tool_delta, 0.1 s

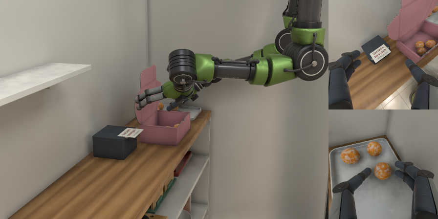R 41 499 1819, -53 66 53, 59 -16 79, 52, tips 0 -35 145, 12 34 147, -12 34 146. L -30 354 1283, -59 59 55, 79 28 55, 101, tips 0 59 146, 12 -58 146, -12 -58 146. Base. Camera 534, 0 28 96, 100 1 0

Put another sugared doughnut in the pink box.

R495500507500500500501t500500500i500500500m500501500 L500500500500500500501t500500500i500500500m500500500 B500500500
